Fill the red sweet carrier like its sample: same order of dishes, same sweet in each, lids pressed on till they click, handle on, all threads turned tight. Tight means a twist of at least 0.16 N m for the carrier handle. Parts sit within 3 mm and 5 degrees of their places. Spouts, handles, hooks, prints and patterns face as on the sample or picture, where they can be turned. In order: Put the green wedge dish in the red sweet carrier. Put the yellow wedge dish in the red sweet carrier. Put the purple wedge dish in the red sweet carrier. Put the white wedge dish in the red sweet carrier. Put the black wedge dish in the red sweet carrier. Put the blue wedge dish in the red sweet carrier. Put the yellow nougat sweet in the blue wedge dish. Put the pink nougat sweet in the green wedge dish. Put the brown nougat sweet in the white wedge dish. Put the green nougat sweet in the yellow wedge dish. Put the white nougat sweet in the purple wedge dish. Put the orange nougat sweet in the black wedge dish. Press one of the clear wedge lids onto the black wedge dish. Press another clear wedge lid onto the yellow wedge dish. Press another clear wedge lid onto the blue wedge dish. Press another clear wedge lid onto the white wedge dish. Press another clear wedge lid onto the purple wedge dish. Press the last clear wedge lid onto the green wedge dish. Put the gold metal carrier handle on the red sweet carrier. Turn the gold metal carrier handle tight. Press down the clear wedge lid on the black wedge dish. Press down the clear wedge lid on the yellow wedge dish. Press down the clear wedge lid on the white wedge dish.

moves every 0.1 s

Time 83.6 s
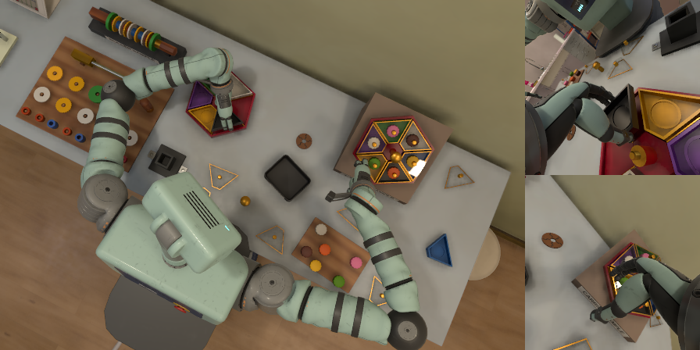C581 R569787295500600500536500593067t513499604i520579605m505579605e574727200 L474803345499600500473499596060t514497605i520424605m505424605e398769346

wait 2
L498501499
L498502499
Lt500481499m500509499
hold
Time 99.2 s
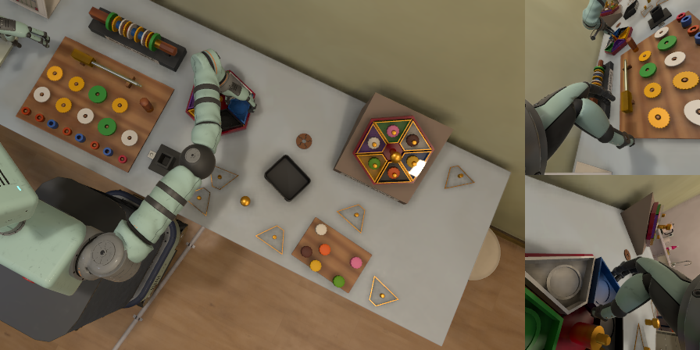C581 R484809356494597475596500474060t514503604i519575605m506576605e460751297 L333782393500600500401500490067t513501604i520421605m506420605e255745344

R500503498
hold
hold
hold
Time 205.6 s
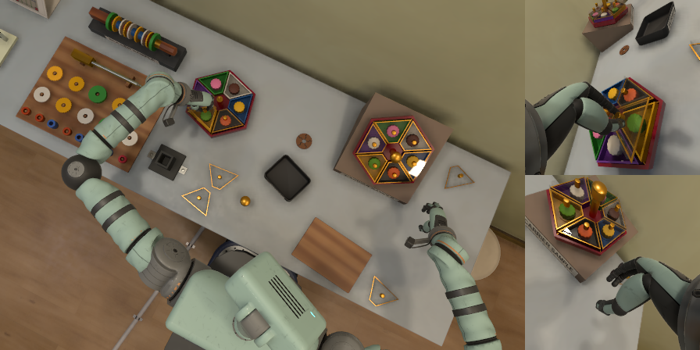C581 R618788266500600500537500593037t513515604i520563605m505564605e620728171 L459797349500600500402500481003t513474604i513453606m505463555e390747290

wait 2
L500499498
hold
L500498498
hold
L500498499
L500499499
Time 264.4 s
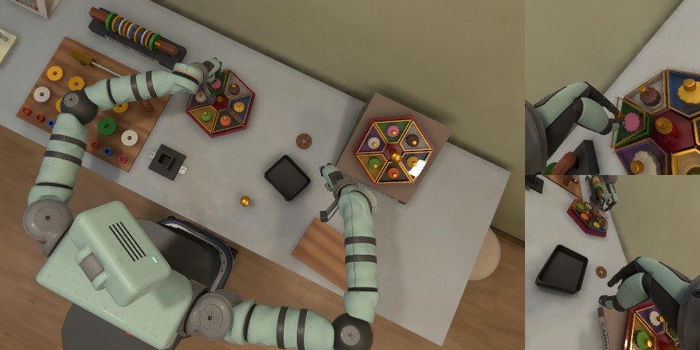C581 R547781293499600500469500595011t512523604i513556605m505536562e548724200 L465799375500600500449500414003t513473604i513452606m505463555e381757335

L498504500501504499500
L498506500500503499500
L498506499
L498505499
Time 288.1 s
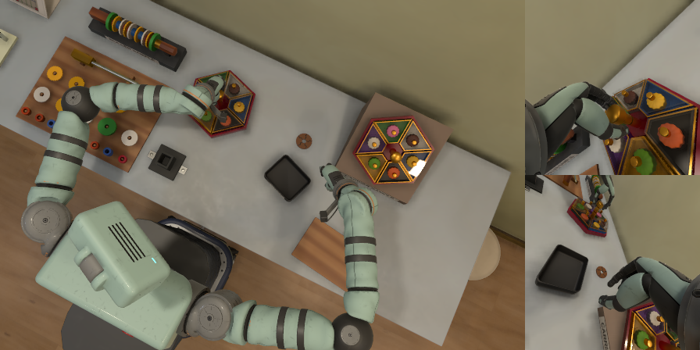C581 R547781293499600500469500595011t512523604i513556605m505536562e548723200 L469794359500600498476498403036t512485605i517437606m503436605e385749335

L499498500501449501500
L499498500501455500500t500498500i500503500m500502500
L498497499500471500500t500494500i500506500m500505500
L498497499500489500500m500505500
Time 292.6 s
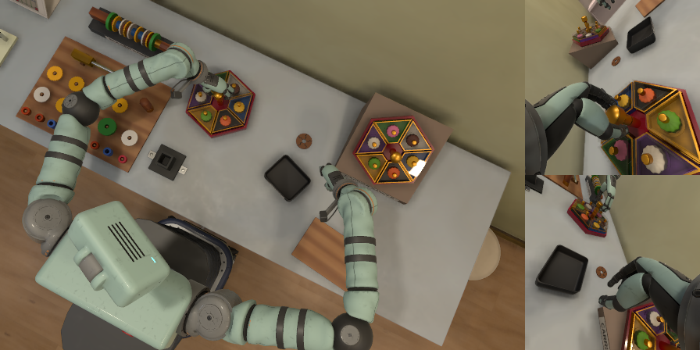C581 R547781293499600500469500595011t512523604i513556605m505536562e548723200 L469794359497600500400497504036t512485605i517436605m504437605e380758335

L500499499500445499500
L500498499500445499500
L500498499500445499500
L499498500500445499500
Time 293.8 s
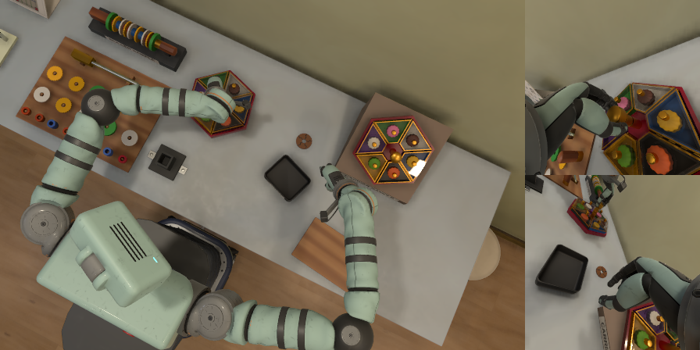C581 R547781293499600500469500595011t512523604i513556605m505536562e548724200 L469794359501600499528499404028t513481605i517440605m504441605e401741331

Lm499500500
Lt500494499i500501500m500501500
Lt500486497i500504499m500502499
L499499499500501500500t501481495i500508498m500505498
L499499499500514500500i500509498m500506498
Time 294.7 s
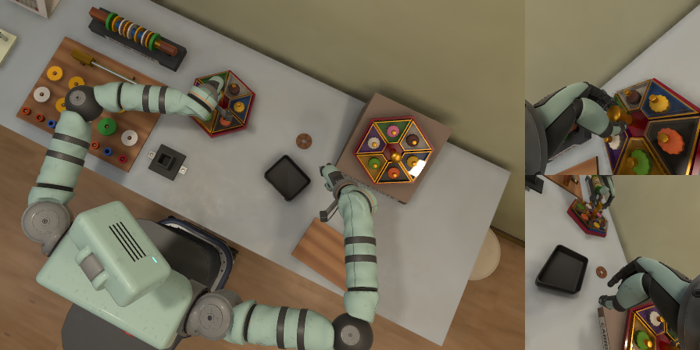C581 R547781293499600500468500595011t512523604i513556605m505536562e548724200 L469794359499600499467498406025t514479604i518441605m503442605e386748335

L499499498500555499500
L499499498499555500500
L498499498499556500500
L498499499500556499500
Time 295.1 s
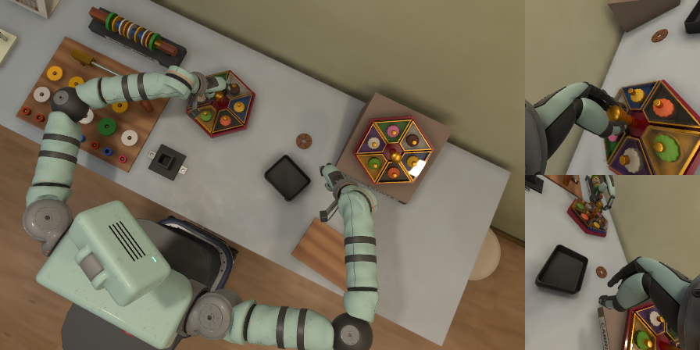C581 R547781293499600500469500595011t512523604i513556605m505536562e548724200 L469794359498600499408498462024t513479604i518441605m503442606e376754336

L498499499500555499500
L498499498500555500500
L499499498500555500500
L499499498500552500500
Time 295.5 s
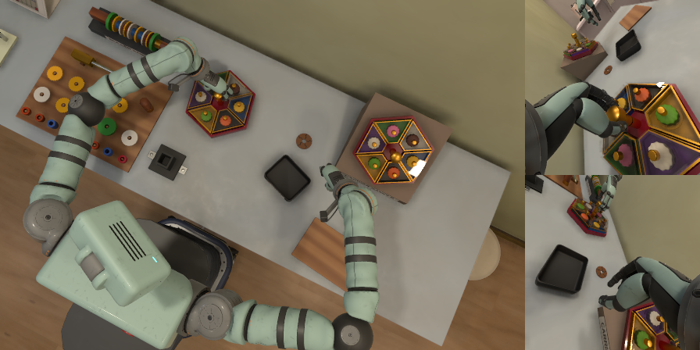C581 R547781293499600500469500595011t512523604i513556605m505536562e548724200 L469794359499600500410499543024t513479604i518441605m503442605e388758334

L499498498500545500500
L498498498500528500500
L498499497501511500500
hold
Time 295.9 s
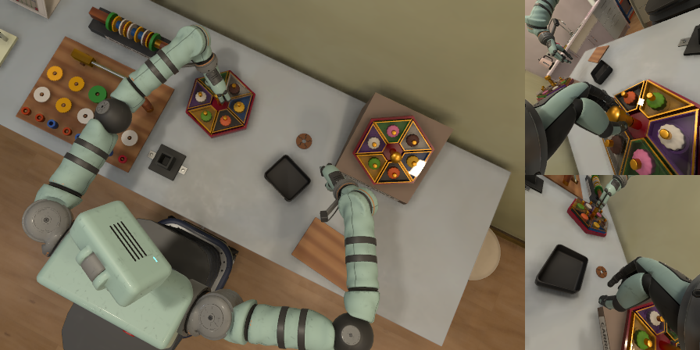C581 R547781293499600500468500595011t512523604i513556605m505536562e548724200 L469794359500600500437500578024t514480604i518442605m503443605e404754329

L497498498501500501500
hold
Lt500486497i499508498m501505498
Lt500494499i500503499m500502499
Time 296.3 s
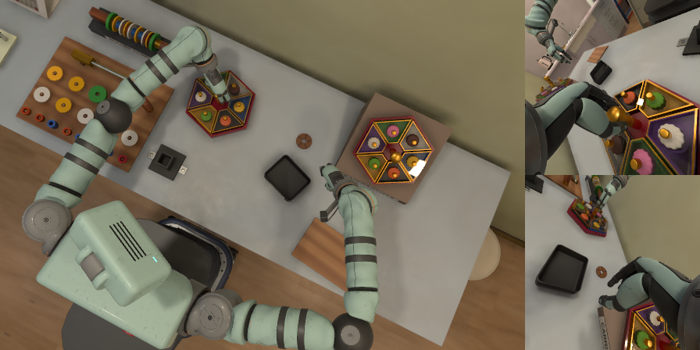C581 R547781293499600500469500595011t512523604i513556605m505536562e548724200 L469794359500600500437500578025t514480604i518442605m503443605e405754329

Lt500501500i500499500m500499500
L498499498i500499500m500499500
Lt500501500i500498500m500498500
Lt500502500i500498500m500498500
Lt500504500i500496500m500496500
hold
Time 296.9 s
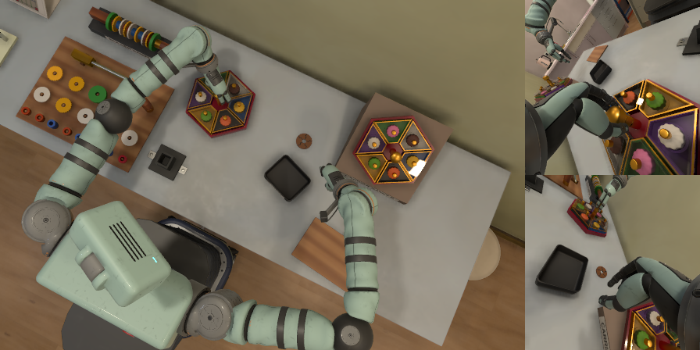C581 R547781293499600500469500595011t512523604i513556605m505536562e548724200 L469794359499600500437499578032t514483605i518439605m503440605e405754329

Lt500502500m500496500
hold
L498498498500499500500t499500500m501499500
L498498498500485500500
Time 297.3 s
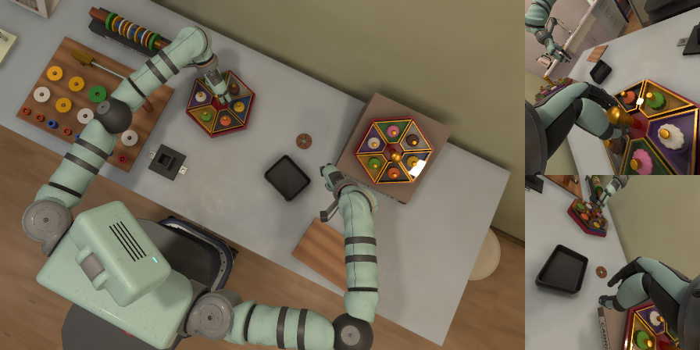C581 R547781293499600500469500595011t512523604i513556605m505536562e548724200 L469794359499600500437499577036t513485605i518436605m503436606e405754329

L499498499500468500500
L498499499500455500500
L498498499500446500500e450502510
L499498499500443499500
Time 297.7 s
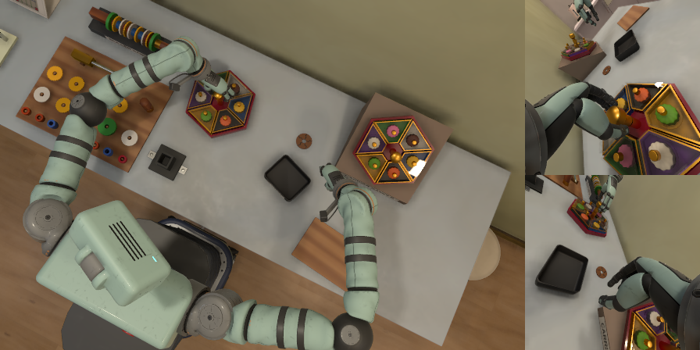C581 R547781293499600500468500595011t512523604i513556605m505536562e548724200 L469794359497600500403497525036t513485605i518436605m504436606e384757335

L500498499501444499500
L500499499500444499500
L500498499500443499500
L500498500500443499500
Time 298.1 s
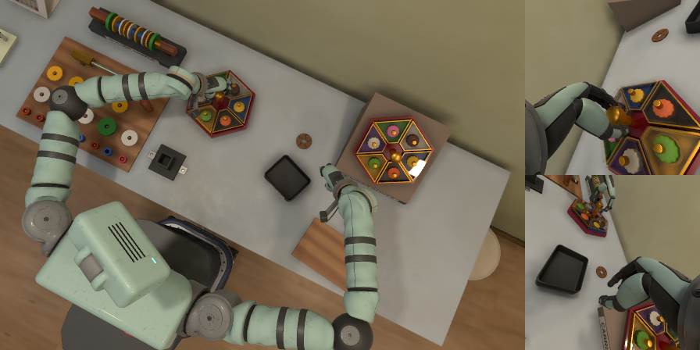C581 R547781293499600500469500595011t512523604i513556605m505536562e548723200 L470794359498600499418498443036t513485605i518436605m504436606e377750336

L499498500500443499500
L499498500501443500500
L499498501501443500500
L499498500501448500500
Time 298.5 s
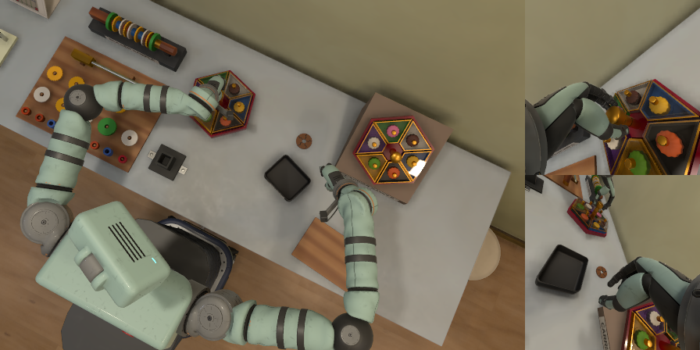C581 R547781293499600500469500595011t512523604i513556605m505536562e548723200 L470794359501600498490498400036t513485605i518436605m504436606e392743334

L498498500500455501500t500498500i500502500m500502500
L498497499500471501500t500494500i500505500m500506500
L498497498500489501500
L498498499t500495500i500505500m500506500
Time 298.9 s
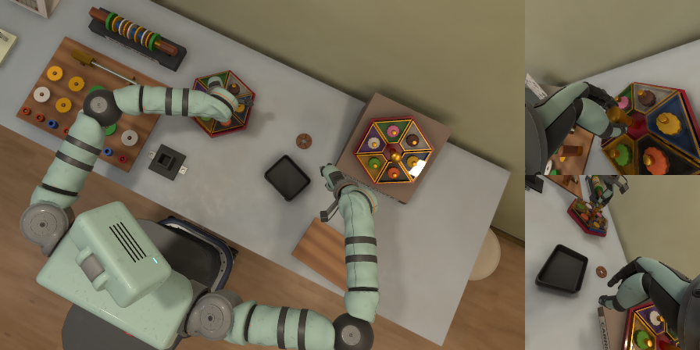C581 R547781293499600500469500595011t512523604i513556605m505536562e548723200 L470794359501600499534499406028t513481605i518440605m504440606e403739329

L498499500500500500500t500501500i500505500m500501500
Lt500495499i499503499m500502499
Lt501488497i499505498m500503498
Lt501486496i499506498m500504498
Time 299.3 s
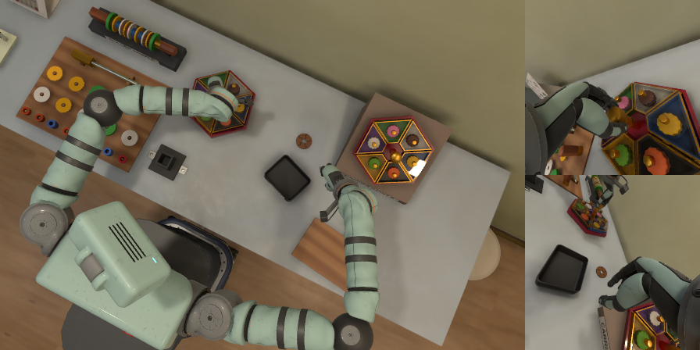C581 R547781293499600500469500595011t512523604i513556605m505536562e548723200 L470794360500600499534499406026t513480604i518442605m503442605e403740329

L499498499500501500500t501488497
L498498499500514500500
L498499499500531500500m500505499
L499499499500544499500t500488497i500507498
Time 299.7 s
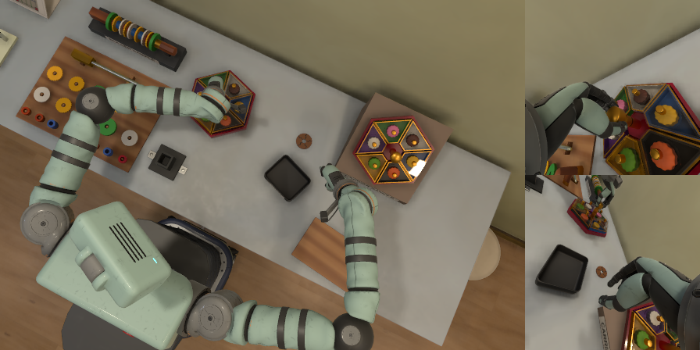C581 R547781293499600500468500595011t512523604i513556605m505536562e548723200 L470794359500600499503499400025t514480604i517442605m503442605e397741332

L499499499499552499500t499487497i500508498
L498499498499555500500t499485496i500509498m501505498
L498499498500556500500t499484496i500510498m501506498
L499499499500556499500
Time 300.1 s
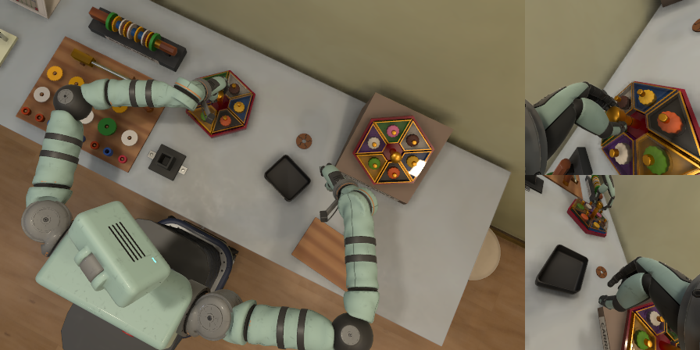C581 R547781293499600500469500595011t512523604i513556605m505536562e548723200 L470794359498600499428498430025t513479604i518442605m503442605e380749336

L498499499500555499500
L498499499500555499500
L499499500499555499500
L499499500499556500500
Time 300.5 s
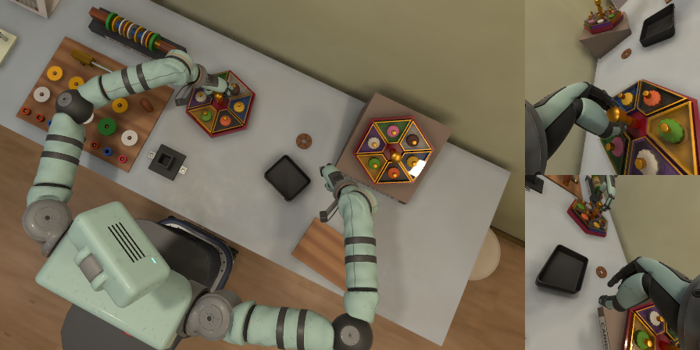C581 R547781292499600500469500595011t512523604i513556605m505536562e548723200 L469794359498600500400498506025t513480604i518443605m504442605e378756335

L499499500499556499500
L499499499499551499500
L499499499500544499500
L499499499500529500500
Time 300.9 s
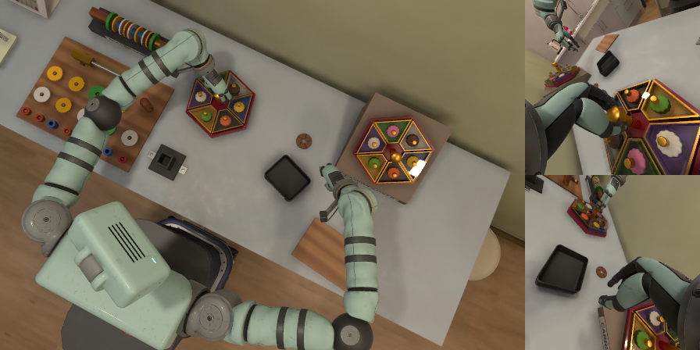C581 R547781293499600500469500595011t512523604i513556605m505536562e548723200 L469794359499600500428499570025t514480604i518443605m504442605e397756331

hold
L499498498500502500500
hold
hold
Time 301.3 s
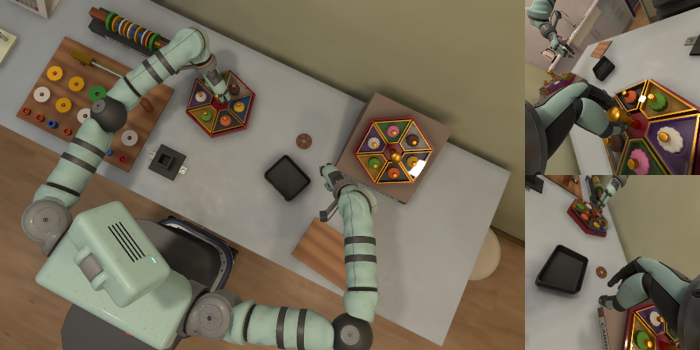C581 R547781293499600500469500595011t512523604i513556605m505536562e548723200 L469794359499600500432499573025t514480604i518443605m504442605e401754330

Lt498486497i499508498m500504499
Lt499494499i500503499m500502500
Lt500501500i500499500m500499500
Li500499500
Lt500501500i500498500m500498500
Lt500502500i500498500m500497500
Lt499503500i500496500m500496500
Lt499503500
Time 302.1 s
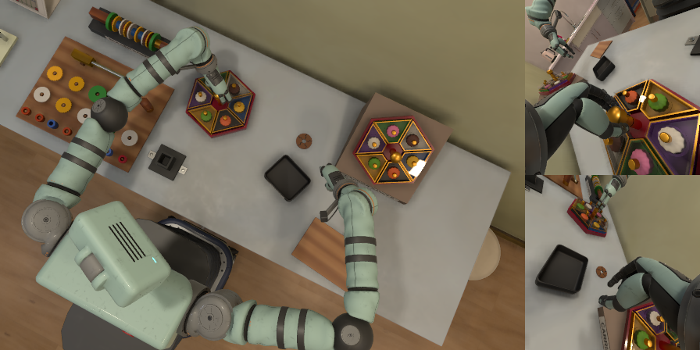C581 R547781293499600500469500595011t512523604i513556605m505536562e548723200 L469794359499600500432499573032t514484605i519439605m504438605e402754330

hold
Lt499501500
L498499499500499500500t499500500
L499499499500486500500i499499500
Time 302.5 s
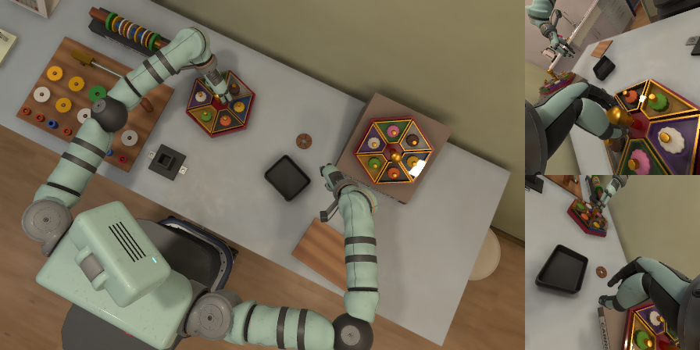C581 R547781293499600500469500595011t512523604i513556605m505536562e548723200 L470794359499600500429499570036t513485605i519437605m504437605e402754330

L500498499500469499500
L499498499500456499500
L498498499500449499500e454499509
L499499498500446499500
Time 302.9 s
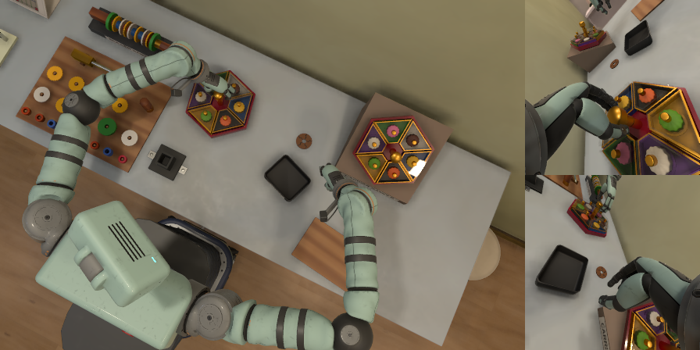C581 R547781293499600500469500595011t512523604i513556605m505536562e548723200 L470794359498600500400498509036t513485605i518436605m504437605e382757335

L500498498500445499500
L500498499500446499500
L500499499500446499500
L500498500500445499500
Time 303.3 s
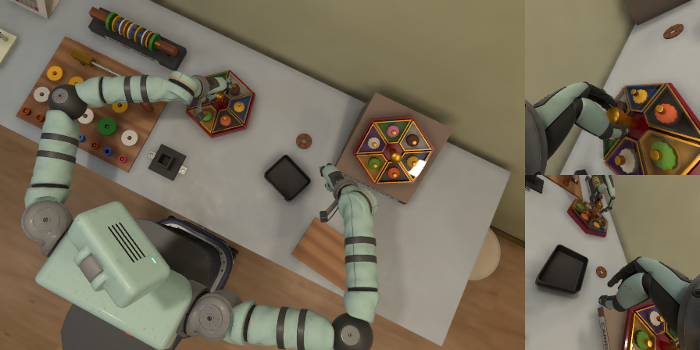C581 R547781293499600500469500595011t512523604i513556605m505536562e548723200 L470794359499600499426499433036t513485605i518436605m504437605e377748336

L500498500500444500500
L499498500500444500500
L499497501501445500500
L499498500501450501500
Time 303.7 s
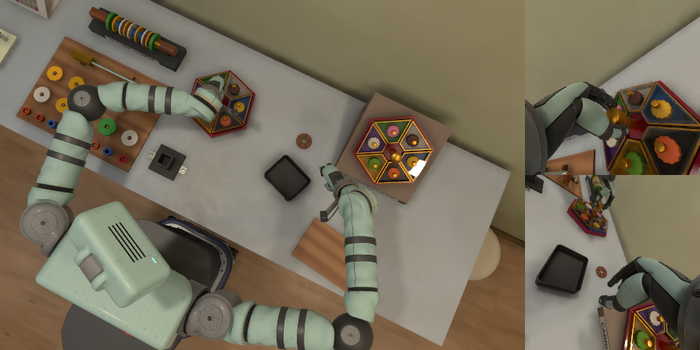C581 R547781293499600500469500595011t512523604i513556605m505536562e548723200 L470794360501600499499499400036t513485605i518436605m504437605e392742333

L498498499500456501500t500498500i500502500m500502500
L498497499500472501500t500494500i500505500m500505500
L499497499501489501500m500505500
L498499499500498500500t500495500i500505500m500505500
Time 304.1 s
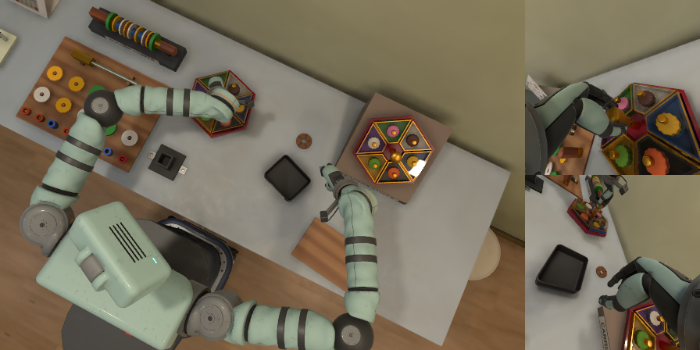C581 R547781293499600500469500595011t512523604i513556605m505536562e548723200 L470794360500600500533500406028t513481605i518441605m504440606e403739329

Lt499500500i500505500m500500499
Lt500499500i500501500m500501500
Lt500493498i500503499m500503499
Lt501487497i500506498m500505499
L499498499500501500500i500507498
L499498499500514500500
